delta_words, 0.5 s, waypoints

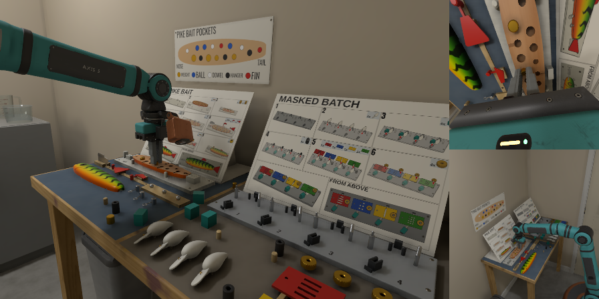R -210 251 802, 0 100 0, 64 0 77, 10. Base. Camera 300, 1 26 97, 100 -3 0

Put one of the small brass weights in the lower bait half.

R down 5 near 1 tipaway 0 open 15 B500500500
